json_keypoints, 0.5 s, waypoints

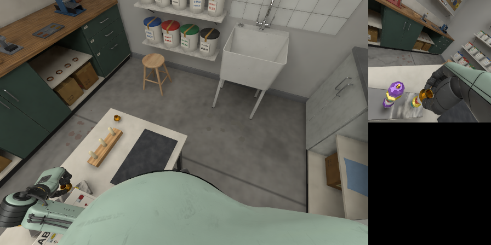R 422 413 145, 0 1 -100, 100 -3 0, 21, tips 19 36 149, 31 76 150, 8 76 149, -13 51 67. Base. Camera 97 -22 878, 53 -18 -83, -32 -95 0
{"arm": {"points": [421.8, 412.0, 264.5, 401.1, 413.3, 144.6, 442.0, 412.2, 144.5], "thumb": [19.2, 35.7, 148.6], "index": [30.7, 75.7, 149.8], "middle": [7.8, 75.7, 149.2], "ring": [-13.3, 51.4, 67.4]}, "base": [0.0, 0.0, 0.000]}

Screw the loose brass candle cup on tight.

{"arm": {"points": [422.7, 412.4, 264.4, 403.4, 421.5, 144.4, 441.5, 403.4, 144.4], "thumb": [19.8, 35.0, 148.8], "index": [30.6, 76.5, 149.7], "middle": [7.8, 76.6, 149.2], "ring": [-13.3, 51.4, 67.3]}, "base": [-0.1, 0.0, 0.000]}
